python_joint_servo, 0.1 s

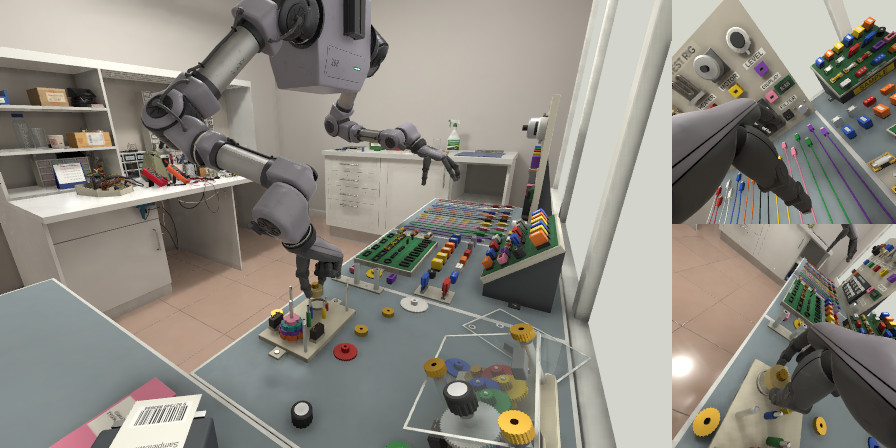R joints -29 42 106 76 -67 -88, 224 -365 57, 0 -1 -100, 7 100 -1, 18, tips 15 23 124, 22 68 125, 5 45 63, -12 42 56, -28 40 51. L joints -46 20 133 -4 -36 23, 289 320 190, 24 0 -97, -97 0 -24, 96, tips 15 12 123, 26 -105 124, 5 -106 125, -16 -106 122, -40 -102 103. Torso joints 575. Base. Camera 576 -824 391, -52 80 -31, 84 54 -1
right.servo_j([-0.503, 0.742, 1.852, 1.329, -1.177, -1.530])
right.gripper.move(0.018)
right.move_thumb(0.015, 0.023, 0.124)
right.move_index(0.022, 0.068, 0.125)
right.move_middle(0.005, 0.045, 0.063)
right.move_ring(-0.012, 0.042, 0.056)
right.move_little(-0.028, 0.040, 0.051)
left.servo_j([-0.807, 0.354, 2.314, -0.073, -0.627, 0.406])
left.gripper.move(0.096)
left.move_thumb(0.015, 0.012, 0.123)
left.move_index(0.026, -0.105, 0.124)
left.move_middle(0.005, -0.106, 0.125)
left.move_ring(-0.016, -0.106, 0.122)
left.move_little(-0.040, -0.102, 0.103)
torso.move(0.575)
base.move(0.000, 0.000, 0.000)

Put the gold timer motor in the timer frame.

right.servo_j([-0.478, 0.686, 1.807, 1.292, -1.193, -1.556])
right.gripper.move(0.002)
right.move_thumb(0.018, 0.039, 0.120)
right.move_index(0.021, 0.052, 0.120)
right.move_middle(0.005, 0.044, 0.063)
right.move_little(-0.027, 0.039, 0.052)
left.servo_j([-0.808, 0.355, 2.314, -0.072, -0.626, 0.407])
